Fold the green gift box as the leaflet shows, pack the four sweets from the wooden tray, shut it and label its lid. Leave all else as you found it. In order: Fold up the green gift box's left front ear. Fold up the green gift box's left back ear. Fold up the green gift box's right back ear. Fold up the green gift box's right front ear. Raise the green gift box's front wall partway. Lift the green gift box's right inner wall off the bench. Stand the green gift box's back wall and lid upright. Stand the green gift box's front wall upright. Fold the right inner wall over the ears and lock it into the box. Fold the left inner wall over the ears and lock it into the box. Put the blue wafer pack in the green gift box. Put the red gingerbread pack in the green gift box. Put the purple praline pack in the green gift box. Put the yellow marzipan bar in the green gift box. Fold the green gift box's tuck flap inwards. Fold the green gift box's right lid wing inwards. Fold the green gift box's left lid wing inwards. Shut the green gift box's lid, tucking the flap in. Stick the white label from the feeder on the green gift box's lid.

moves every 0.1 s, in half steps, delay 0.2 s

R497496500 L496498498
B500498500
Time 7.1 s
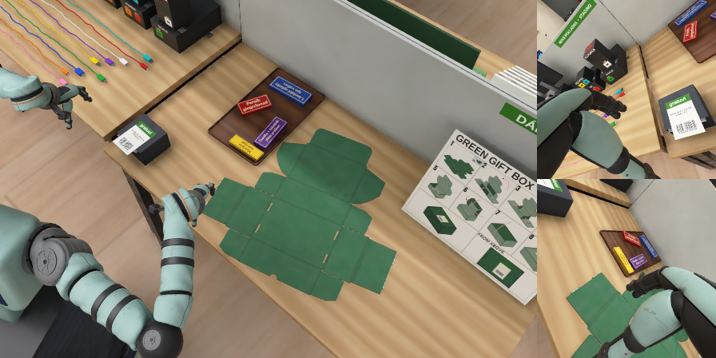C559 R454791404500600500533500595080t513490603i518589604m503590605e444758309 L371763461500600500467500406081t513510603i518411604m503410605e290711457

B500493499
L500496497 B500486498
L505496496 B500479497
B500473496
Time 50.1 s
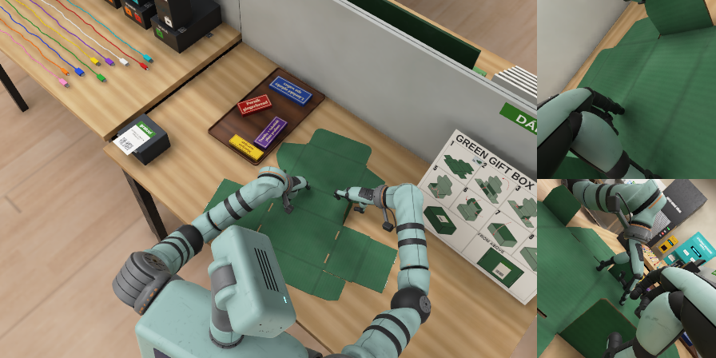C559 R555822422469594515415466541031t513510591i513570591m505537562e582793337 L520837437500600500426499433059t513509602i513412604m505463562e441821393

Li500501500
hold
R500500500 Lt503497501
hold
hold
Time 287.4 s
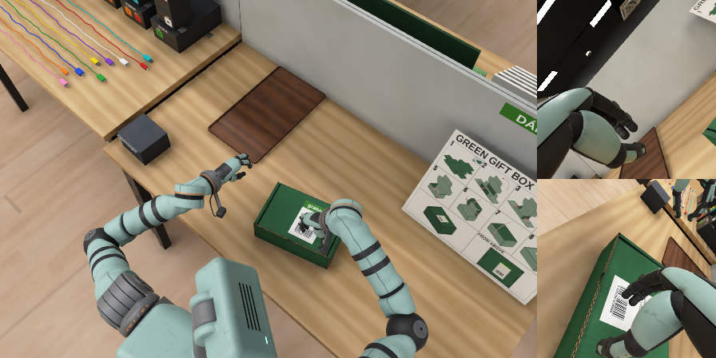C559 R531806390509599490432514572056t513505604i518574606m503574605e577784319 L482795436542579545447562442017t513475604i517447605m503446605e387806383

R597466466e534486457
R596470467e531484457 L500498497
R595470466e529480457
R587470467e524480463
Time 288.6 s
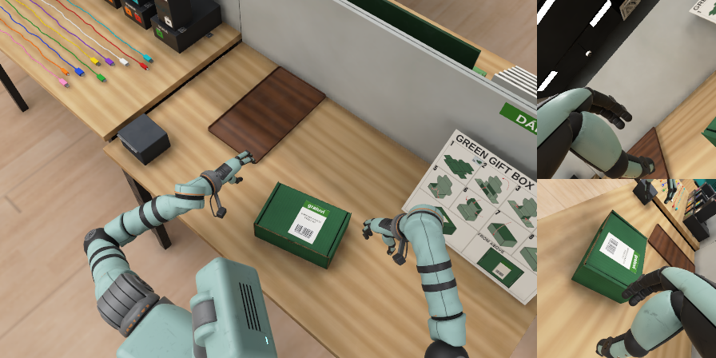C559 R568792378509599490432514572056t513505604i518574606m503574605e592775302 L482795435542579545447562442050t513492604i517430605m503430605e387806383

hold
hold
hold
hold
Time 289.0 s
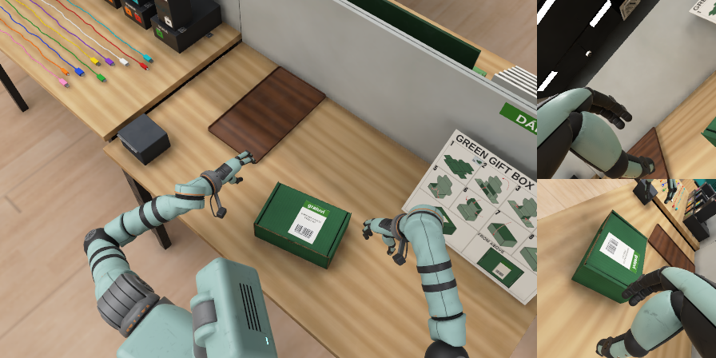C559 R568792378509599490432514572056t513505604i518574606m503574605e592775302 L482795435542579545447562442050t513492604i517430605m503430605e387806383

hold
hold
hold
hold
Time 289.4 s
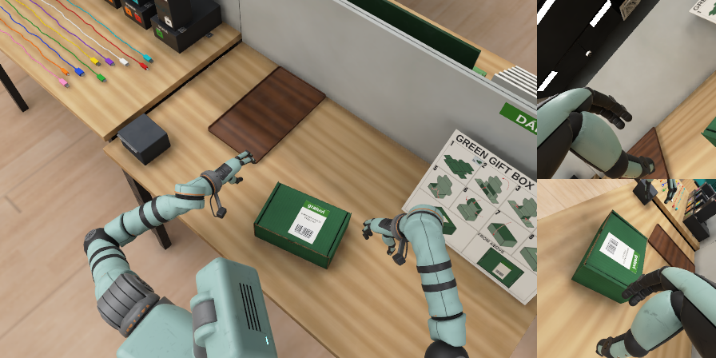C559 R568792378509599490432514572056t513505604i518574606m503574605e592775302 L482795435542579545447562442050t513492604i517430605m503430605e387806383

done
